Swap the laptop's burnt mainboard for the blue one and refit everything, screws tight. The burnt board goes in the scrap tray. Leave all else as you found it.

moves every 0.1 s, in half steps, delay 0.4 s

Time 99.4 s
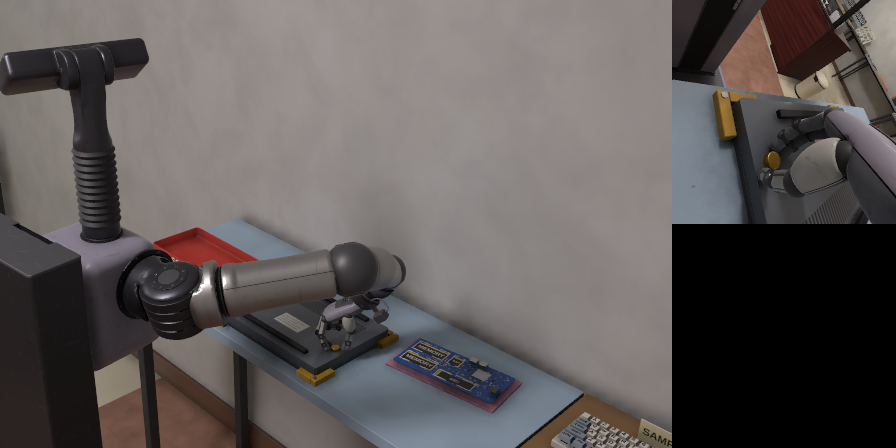C525 R503735609500600500401500514019t513524605i520555605m505555605r492534556e507657547

R497500500500490500500t500510497i499497499m500496498r500500499
R499500499500490500500t501519493i499493497m500493496r500500497
R499500499500478500500t502525490i498490496m499490494
R497500500500464500500t502523491
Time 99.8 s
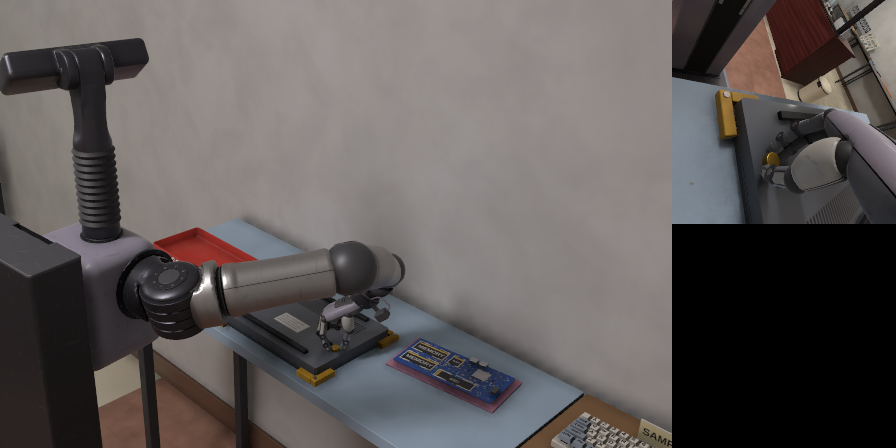C525 R503735609500600500400500509012t513526605i520551605m505550606r492534556e507657548

R497500500500454500500m500489495r500500498
R496500501500446500500r500500498
R497500500500432500500r500500498
R497500500500412500500
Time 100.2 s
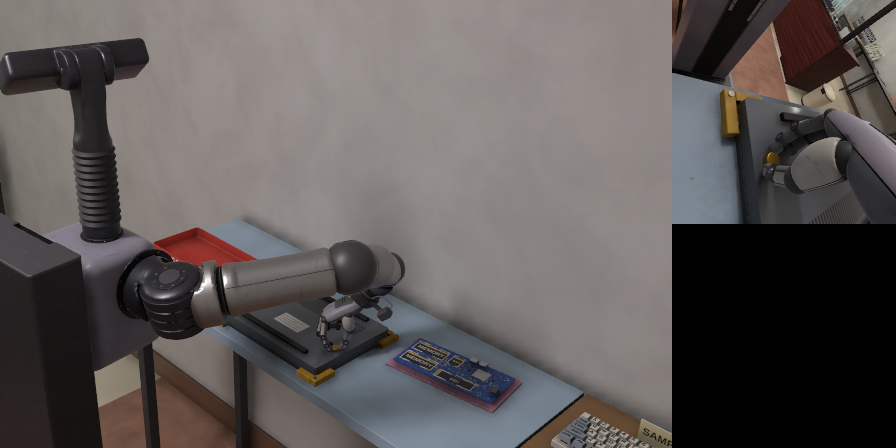C525 R503735609500600500400500500010t513529604i520551605m505550605r492534553e506658551

R497500500500388500500t500522491m499490495r500500498
R497500500499370499500
R497500500499358499500
R497500500499352499500t499522491r500501498
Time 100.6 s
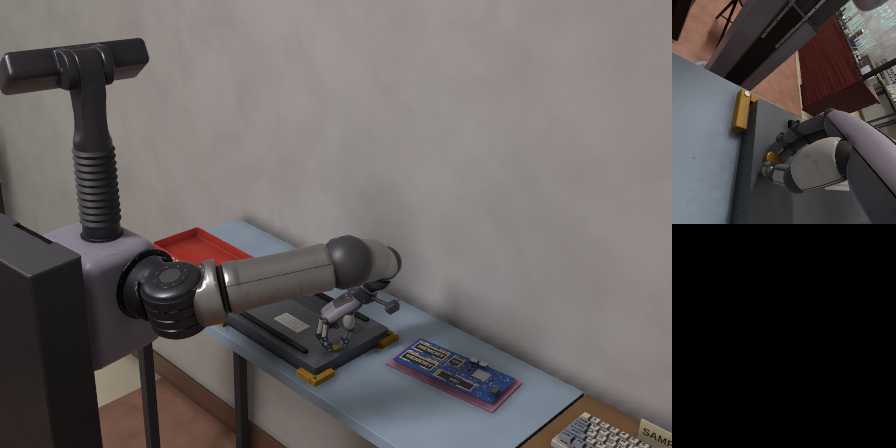C525 R503735610500600501405500468010t515528605i519551605m505550605r492534551e504659559

R497500500500350500500
R497500500500350500500
R497500500500350500500
R497500500500350500500r500501499
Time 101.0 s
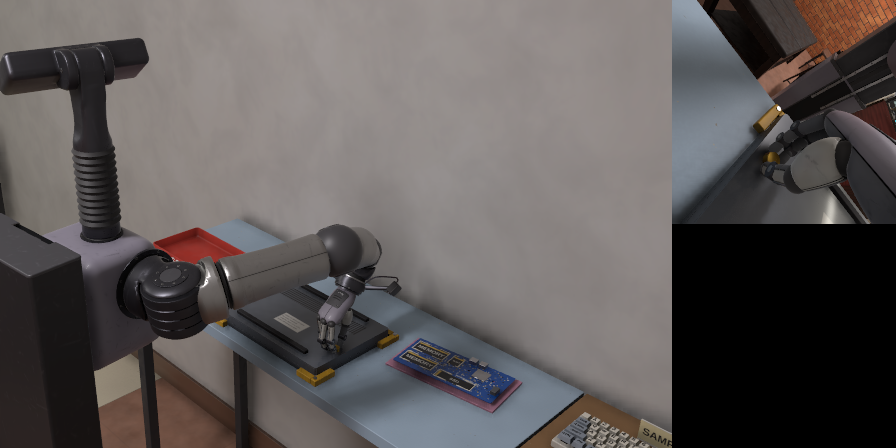C525 R503735610500600500451500413009t515529604i519551605m504550605r492534549e500657568

R497500500500350500500
R499500499500350500500
R499500499500352500500
R499500499500352500500
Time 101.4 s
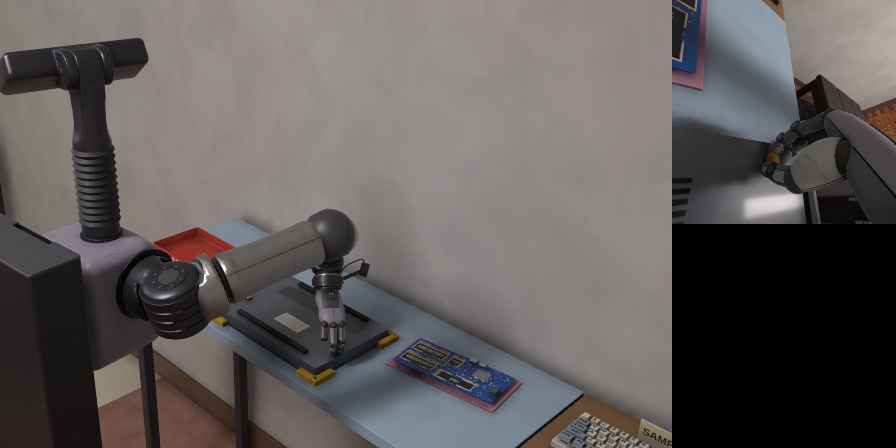C525 R503735609500600500534500406009t514529604i519551605m504550605r492535548e498651569

R499500499500352500500
R499500499500352500500
R499500499500352500500
R499500501500352500500
